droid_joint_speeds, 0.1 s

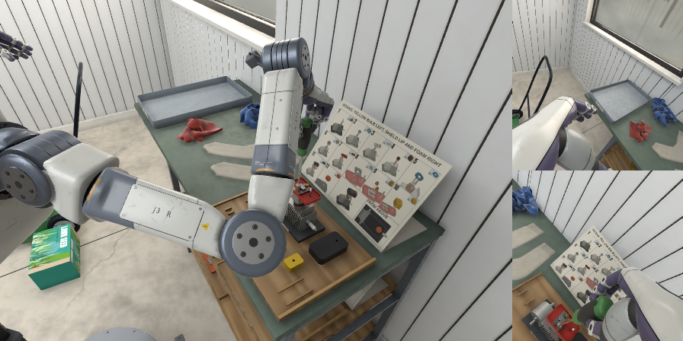R joints -11 74 46 106 61 -95 27, 423 -594 353, 0 0 -100, 87 -50 0, 25, tips 12 27 124, 24 65 125, 5 68 125, -10 43 56, -22 42 50. L joints 47 71 -15 121 80 -73 85, 518 274 437, 25 -72 -64, -91 -41 11, 96, tips 15 12 123, 21 -106 124, 4 -106 125, -13 -107 122, -28 -104 102. Torso joints 789. Camera -219 -630 739, 75 18 -63, 23 -97 0

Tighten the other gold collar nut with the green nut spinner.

[0.09, 0.00, 0.01, -0.28, 0.50, 0.11, -0.98, 0.90, 0.000, 0.000, 0.000, 0.000, 0.000, 0.000, 0.000, 0.000, 0.000, 0.000, 0.000, 0.000, 0.000, 0.000, 0.000, -0.04, 0.02, 0.02, -0.02, 0.02, 0.03, -0.03, 0.00, 0.000, 0.000, 0.000, 0.000, 0.000, 0.000, 0.000, 0.000, 0.000, 0.000, 0.000, 0.000, 0.000, 0.000, 0.000, 0.000]
